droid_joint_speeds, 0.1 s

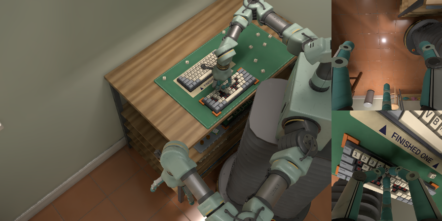R joints 86 45 -100 127 -130 97 -9, 385 -184 55, 0 0 -100, -47 -88 0, 14, tips 0 -13 147, 12 7 147, -15 9 146. L joints 120 74 -105 108 -122 125 -100, 402 433 245, 0 0 -100, 0 -100 0, 142, tips 0 82 147, 71 -41 147, -71 -41 147. Torso joints 343. Base. Camera 257 825 1386, 21 -50 -84, -94 -34 -4

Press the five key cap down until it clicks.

[-0.03, 0.02, -0.01, 0.01, -0.03, -0.02, 0.00, 0.97, 0.000, 0.019, 0.000, -0.016, -0.010, 0.001, 0.012, -0.006, 0.001, 0.00, 0.00, 0.00, 0.00, 0.00, 0.00, 0.00, 0.00, 0.000, 0.000, 0.000, 0.000, 0.000, 0.000, 0.000, 0.000, 0.000, 0.000, 0.000, 0.000, 0.00]
